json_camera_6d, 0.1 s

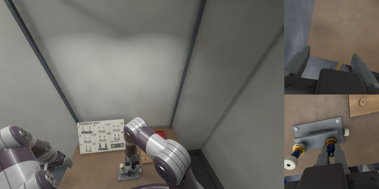R -67 534 711, 1 83 56, 99 -6 8, 15. L -516 465 605, 0 83 56, 97 -13 19, 94. Base. Camera 962, 0 -83 -56
{"right": {"position": [-0.067, 0.534, 0.711], "rotation": [-0.101, -0.555, 0.826, 0.995, -0.061, 0.081], "gripper": 0.015}, "left": {"position": [-0.516, 0.465, 0.605], "rotation": [-0.226, -0.543, 0.809, 0.974, -0.126, 0.187], "gripper": 0.094}, "base": [0.000, 0.000, 0.000]}

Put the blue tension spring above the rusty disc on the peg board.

{"right": {"position": [-0.066, 0.530, 0.709], "rotation": [-0.101, -0.555, 0.826, 0.995, -0.062, 0.080], "gripper": 0.009}, "left": {"position": [-0.515, 0.465, 0.605], "rotation": [-0.226, -0.543, 0.809, 0.974, -0.126, 0.187], "gripper": 0.094}, "base": [0.000, 0.000, 0.000]}
